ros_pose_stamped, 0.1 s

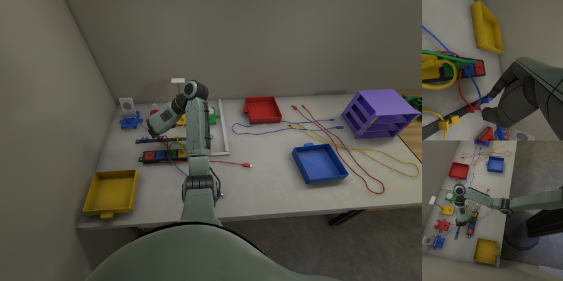R 697 23 78, 45 24 -86, -42 91 4, 12, tips 20 34 149, 20 78 150, 8 53 90, -13 49 79. Base. Head -17 51. Camera 102 -22 720, 60 -18 -78, -29 -96 0
pose: {position: {x: 0.6975, y: 0.0232, z: 0.0785}, orientation: {x: -0.200, y: 0.943, z: 0.073, w: 0.256}}
gripper: {position: 0.0119}
thumb: {thumb_x: 0.0197, thumb_y: 0.0343, thumb_z: 0.1487}
index: {index_x: 0.0204, index_y: 0.0780, index_z: 0.1501}
middle: {middle_x: 0.0082, middle_y: 0.0526, middle_z: 0.0895}
ring: {ring_x: -0.0134, ring_y: 0.0488, ring_z: 0.0794}
base: {forward: 0.0000, left: 0.0000, turn_left: 0.000}
head: {pan: -0.298, tilt: 0.899}

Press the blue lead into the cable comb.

pose: {position: {x: 0.6974, y: 0.0230, z: 0.0783}, orientation: {x: -0.201, y: 0.943, z: 0.074, w: 0.256}}
gripper: {position: 0.0114}
thumb: {thumb_x: 0.0196, thumb_y: 0.0342, thumb_z: 0.1485}
index: {index_x: 0.0203, index_y: 0.0778, index_z: 0.1501}
middle: {middle_x: 0.0080, middle_y: 0.0523, middle_z: 0.0893}
ring: {ring_x: -0.0133, ring_y: 0.0486, ring_z: 0.0792}
base: {forward: -0.0002, left: 0.0000, turn_left: 0.000}
head: {pan: -0.295, tilt: 0.898}
